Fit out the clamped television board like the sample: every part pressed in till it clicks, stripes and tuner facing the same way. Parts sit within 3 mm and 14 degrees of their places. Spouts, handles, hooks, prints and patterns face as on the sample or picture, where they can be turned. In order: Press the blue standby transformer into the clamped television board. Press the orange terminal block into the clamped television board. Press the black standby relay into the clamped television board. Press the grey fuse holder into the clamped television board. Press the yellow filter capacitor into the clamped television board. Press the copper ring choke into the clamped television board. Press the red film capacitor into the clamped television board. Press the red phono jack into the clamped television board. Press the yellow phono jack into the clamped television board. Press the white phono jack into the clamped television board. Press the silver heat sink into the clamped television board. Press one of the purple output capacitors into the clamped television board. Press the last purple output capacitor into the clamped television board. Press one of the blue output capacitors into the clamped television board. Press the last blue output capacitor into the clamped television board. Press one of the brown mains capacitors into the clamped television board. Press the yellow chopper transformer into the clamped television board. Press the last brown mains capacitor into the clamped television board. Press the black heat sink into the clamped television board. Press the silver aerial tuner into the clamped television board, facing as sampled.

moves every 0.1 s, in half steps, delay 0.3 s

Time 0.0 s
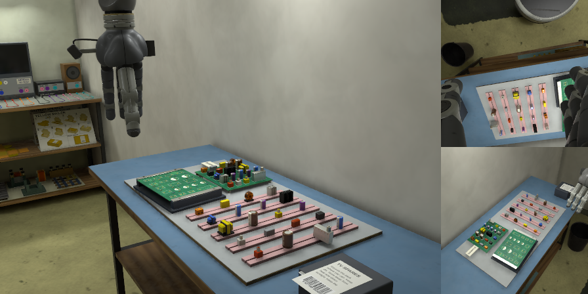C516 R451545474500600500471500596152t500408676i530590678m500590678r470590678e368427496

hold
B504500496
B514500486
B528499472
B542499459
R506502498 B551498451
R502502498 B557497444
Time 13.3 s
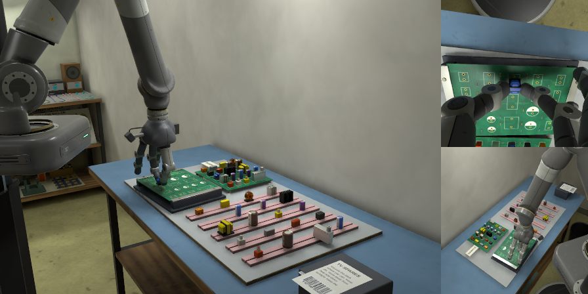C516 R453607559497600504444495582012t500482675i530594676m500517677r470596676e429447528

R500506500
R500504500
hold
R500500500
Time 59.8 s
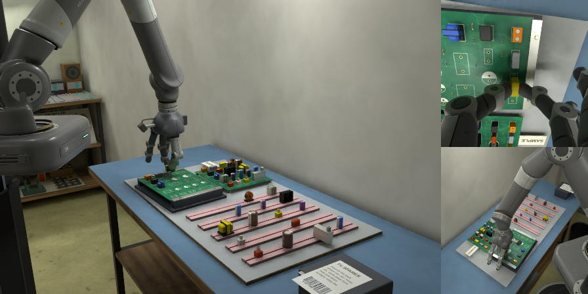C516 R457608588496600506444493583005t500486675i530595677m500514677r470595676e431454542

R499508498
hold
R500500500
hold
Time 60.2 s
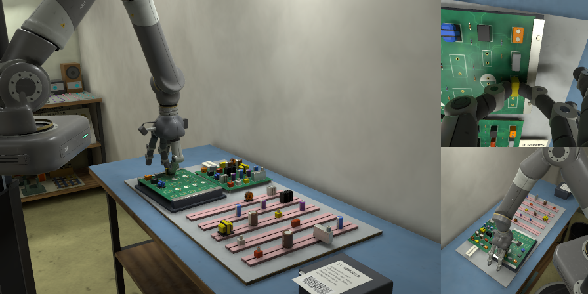C516 R457610587496600506444493583005t500486675i530595677m500514677r470595676e432455542

hold
R500508500
R499518498
R499524498
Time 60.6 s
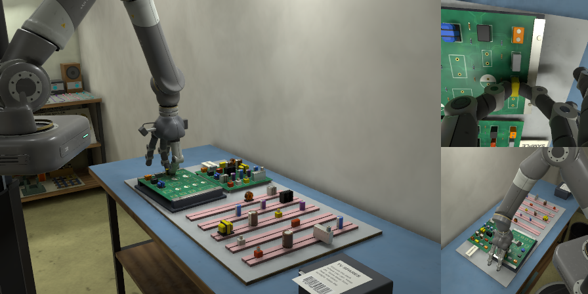C516 R457610587496600506444493583005t500486675i530595677m500514677r470595676e432455542

R499530498
R498532499
R498534499
hold
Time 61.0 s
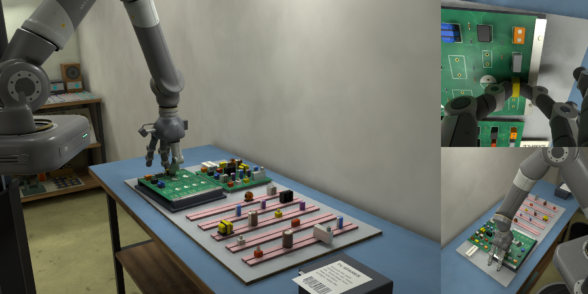C516 R457610587496600506444493583004t500487674i530595677m500515677r470595676e433456543

R498532501
R498518501
R498504501
R498502501
hold
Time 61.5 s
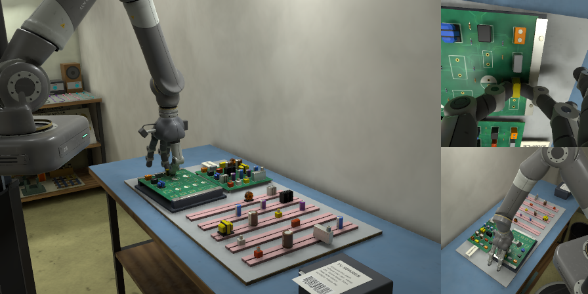C516 R457610587496600506444493583004t500487674i530595677m500515677r470595676e432456543

hold
R500502500t500511495m500481492
R500498500t500501500m500499500
Rt500499500m500501500
Rt500498500m500502500
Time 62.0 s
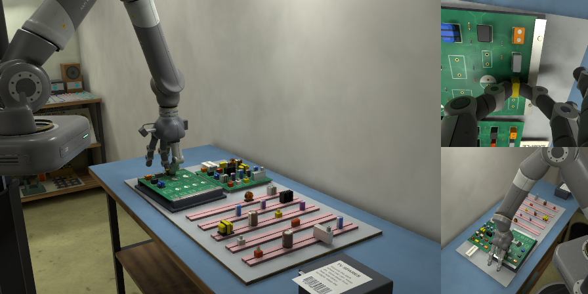C516 R457610587496600506444493583005t500486674i530595677m500514677r470595676e432456542

Rt500498499m500502499
R498496501
R500484500
R507472496
R529466479500502500500t500499500i500502499r500502499
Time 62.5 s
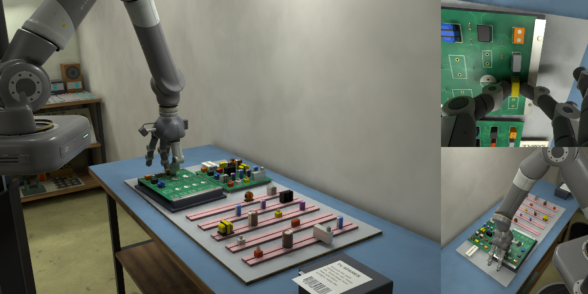C516 R457610588496600506444493583011t500483675i530595677m500517677r470595676e432455542

R553468459t500497501i500515491m500501501r500515492
R570480446500502500500i500517491r500520489
R579492441502502499500t500497501i500516490m500501501r500520488
R582498440500504500500i500515489r500515489
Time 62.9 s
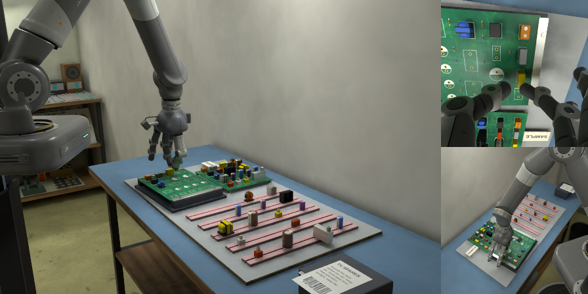C516 R463603583496600506445493583013t500482674i530599674m500518677r470599674e431452536

R584500438500504500500t500498501i500512490r500510492e533512471
R584502438i500509493
R582502440500504500500i500505496r500505496
R582500438
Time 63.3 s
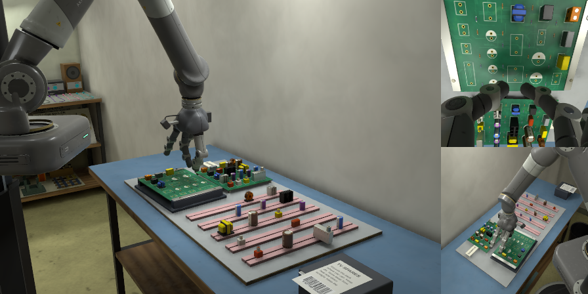C516 R481602570496600507447492584017t500479675i530619661m500519678r470620661e438453527

R582500438500502500500
R582500438500504500500r500502498
R580502441
R570508448
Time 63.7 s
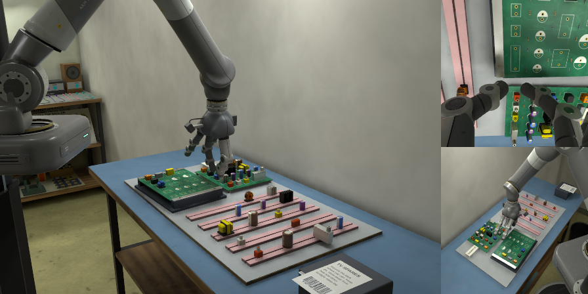C516 R499602556495600507448491585017t500479676i530624657m500519678r470623659e447457520

R558514456501502498500r500503497
R538520472
R519522486
R507516496
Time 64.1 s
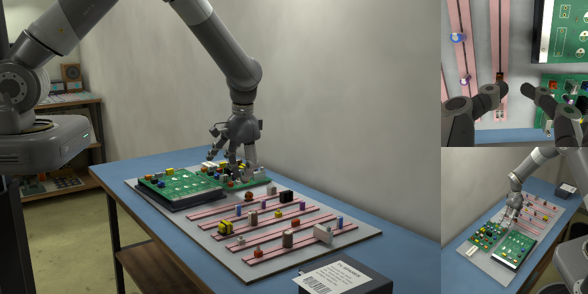C516 R514604545495600508450491586017t500479676i530624657m500519678r470623659e454463513

R502510499
hold
hold
hold
